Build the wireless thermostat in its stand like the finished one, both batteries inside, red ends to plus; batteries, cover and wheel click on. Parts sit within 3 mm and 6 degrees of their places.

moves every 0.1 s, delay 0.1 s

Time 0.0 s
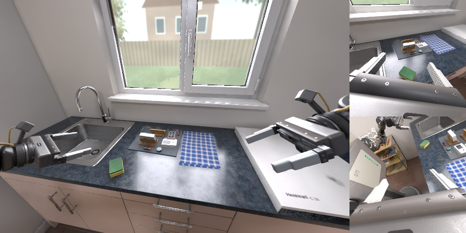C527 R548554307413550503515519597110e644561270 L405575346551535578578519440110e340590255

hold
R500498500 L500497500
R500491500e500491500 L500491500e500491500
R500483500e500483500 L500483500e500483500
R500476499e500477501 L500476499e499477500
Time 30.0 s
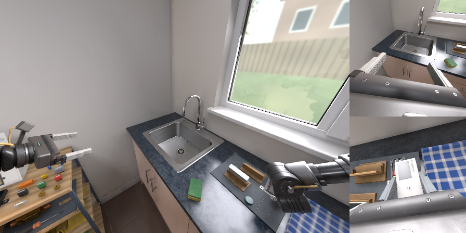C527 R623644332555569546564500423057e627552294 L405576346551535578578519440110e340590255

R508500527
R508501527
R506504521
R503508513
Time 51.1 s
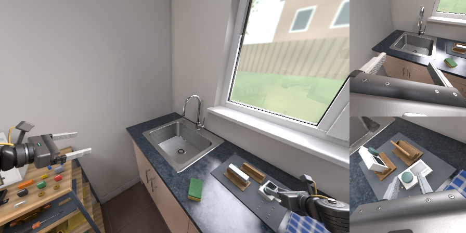C527 R614638332491562578600503509046e654565231 L405575346551535578578519440110e341590255

R515497495516480504540
R514499496515482503540
R512500496513484503540
R509502498511486503530
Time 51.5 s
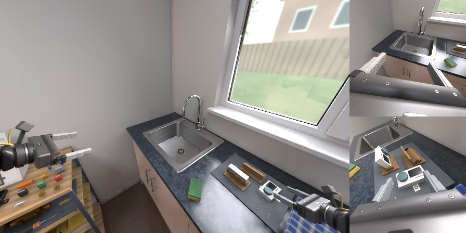C527 R619638329467543584593502536094e653565225 L405575346551535578578519440110e340590255

R506506501509489502500
R501510506506493501500
R497512508
R497508506501499501500
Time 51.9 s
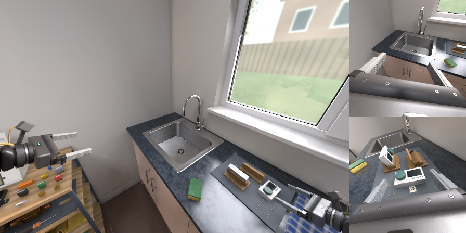C527 R620641331456535583589500546110e653569231 L405575346551535578578519440110e340590255

hold
R499500500500500500500
hold
R499501501
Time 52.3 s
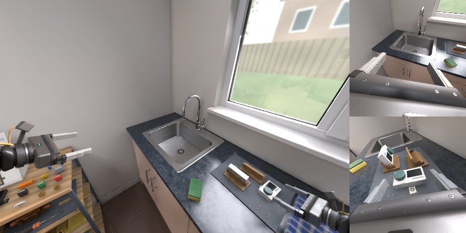C527 R620642332456534583588500547110e653570232 L405575346551535578578519440110e340590255

R495508508
R491514515
R490515517
R492512514
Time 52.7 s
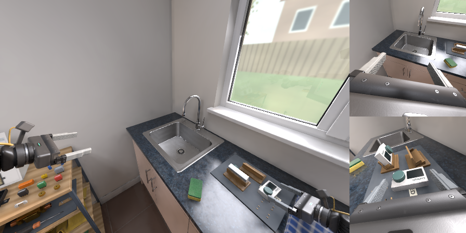C527 R618646336456534583588500547110e652572237 L405575346551535578578519440110e340590255

R495509510
R496506506
hold
hold
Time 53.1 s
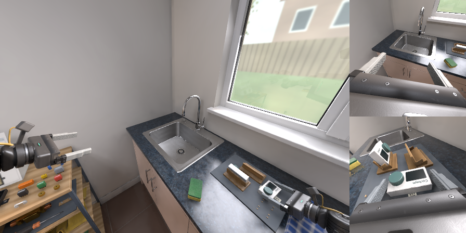C527 R615649340456534583588500547110e651576243 L405575346551535578578519440110e340590255

hold
R500500500500500500460
R500500500500500500460
R500500500500500500460
hold
R500500500500500500460
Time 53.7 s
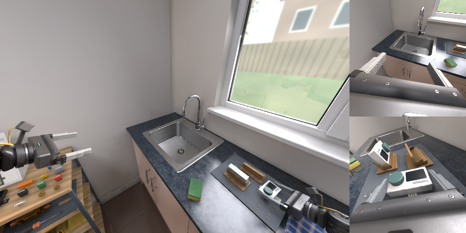C527 R615649340456534583588500547099e651576243 L405575346551535578578519440110e340590255

R500500500500500500490
R500500500500500500490
R500500500500500500490
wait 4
R500486501497502500500
R500471504494505501500
R500463508488510503500
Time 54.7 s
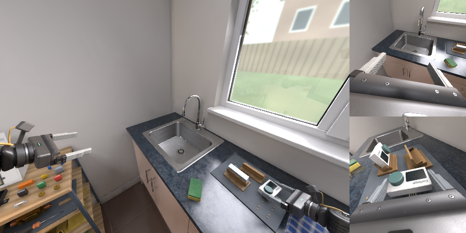C527 R615644340459538583590503543099e652572239 L405575346551535578578519440110e340590255

R499464510483515505500
R498471512481517505500
R498479514481517505500
R498486516480517505500
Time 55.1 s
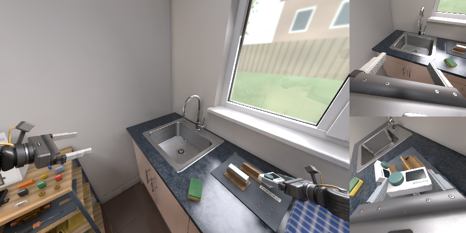C527 R615631346475556579597519518099e653565238 L405575346551535578578519441110e341590255

R498491516480518505500e495487535
R497494515480518505500
R497496515480518505500
R496498516479518506500
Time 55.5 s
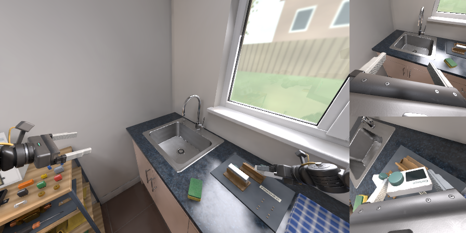C527 R614628352488575565595527486099e650559254 L405575346551535578578519441110e340590255

R496500516479519506500
R496502515479518505500
R496502514479518505500
R495501512480518505500
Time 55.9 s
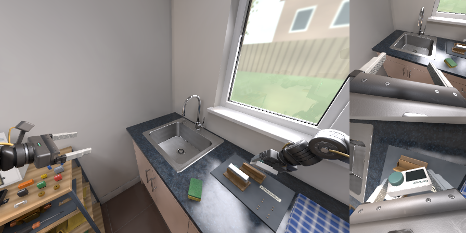C527 R613628359495591541584526453099e641553275 L405575346551535578578519441110e340590255

R495500511481517505500
R495500509483515504500
R496500507485514504500e469489533
R498501505487512503500e470486528
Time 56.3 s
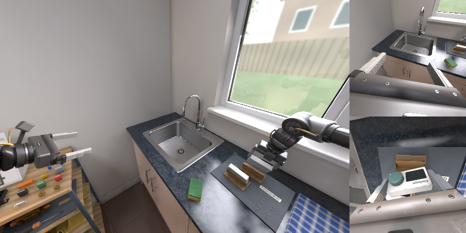C527 R611628363494598518569517429099e628549292 L405575346551535578578519441110e340590255

R499501505489510503500e472489524
R500505504492507502500e477498520
R501507503495505501500e483500514
R501506502e490500508
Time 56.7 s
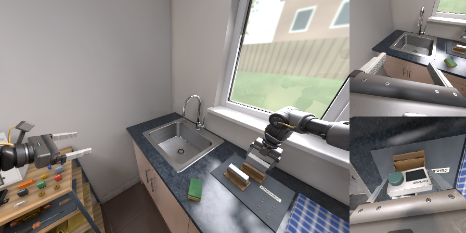C527 R611631365492600506559509420099e618547301 L405575346551535578578519440110e341590255

R501501501e497502503
R500499499500500500500e499500501
hold
hold
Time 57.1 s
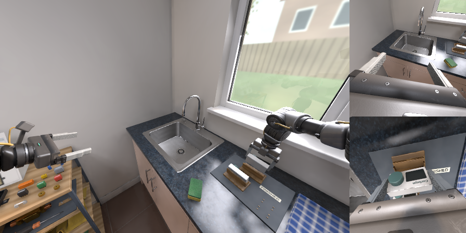C527 R611631365493600505559509419099e617547301 L405575346551535578578519440110e340590255

R500499500
hold
hold
R501499499
hold
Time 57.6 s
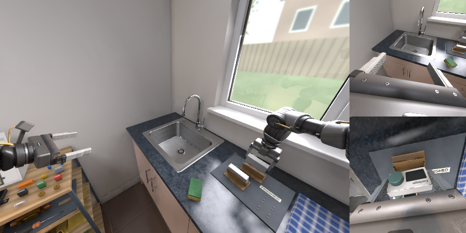C527 R611631365493600506559509420099e617547301 L405575346551535578578519440110e340590255

hold
hold
R499507501
R498515502
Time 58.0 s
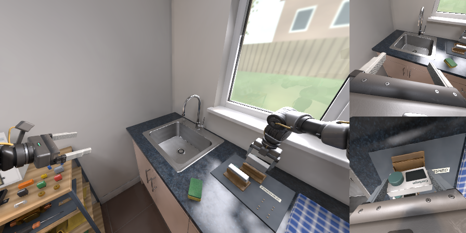C527 R611632365493600506559509420099e617547301 L405575346551535578578519440110e340590255

R499517502
R501513503
R502510502
R502510500
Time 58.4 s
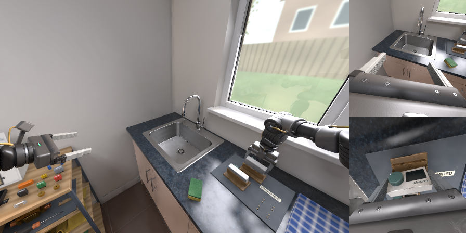C527 R611638366492600505559509420099e616551303 L405575346551535578578519440110e340590255

R503507498
R503504496499500500500
R502505497496501498500
R501506500494502496500
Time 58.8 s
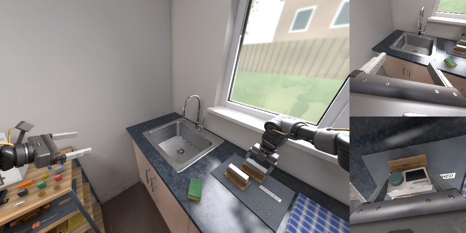C527 R613641365493600503558507419099e615553304 L405575346551535578578519440110e340590255

R499506502495502496500
R499505502497502498500
R500502501498501499500
R501501500
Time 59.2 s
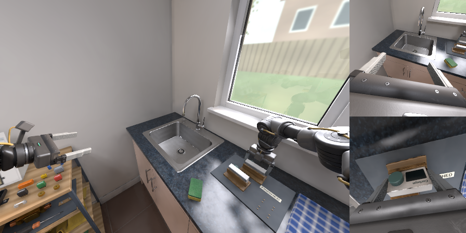C527 R613643366497600498556500417099e608555309 L405575346551535578578519440110e341590255

hold
hold
hold
R501500500
R501500500500500500511
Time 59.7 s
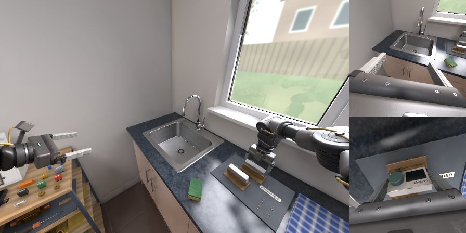C527 R613643366497600498557500418099e608555309 L405575346551535578578519440110e340590255

hold
hold
hold
R500498500
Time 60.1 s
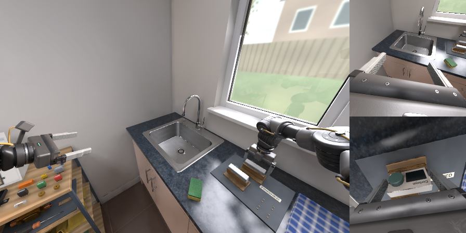C527 R613643366497600498556500417110e608555309 L405575346551535578578519440110e340590255

R500488499
R499478498501500499500
R498471493506500497500
R496469487510500496500
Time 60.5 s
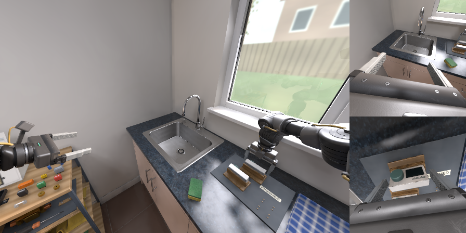C527 R612635364499600501557501418110e613549304 L405575346551535578578519440110e341590255

R496472484514500495500
R496478486516500495500
R494481487514500495500
R493481488512500496500
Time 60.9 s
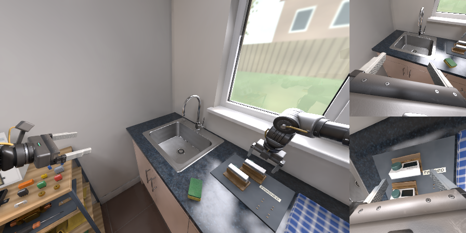C527 R610625359508597522557514419110e628543290 L405575346551535578578519440110e340590255

R494481489508500497500
R496483489
R498489493501500500500
R500496497
